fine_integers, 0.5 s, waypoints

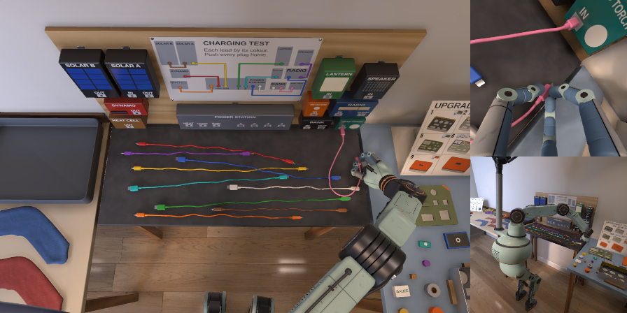R 611 -377 783, 69 28 -67, 48 -87 13, 11, tips 0 -16 145, 8 5 142, -11 9 144. Base. Camera 172 38 1877, 35 3 -94, 10 -100 1
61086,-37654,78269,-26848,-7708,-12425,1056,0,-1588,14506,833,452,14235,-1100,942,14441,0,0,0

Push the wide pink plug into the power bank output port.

60838,-36963,77591,-27916,-9484,-14783,0,0,-1152,14345,847,463,14235,-817,156,14184,2,-2,1
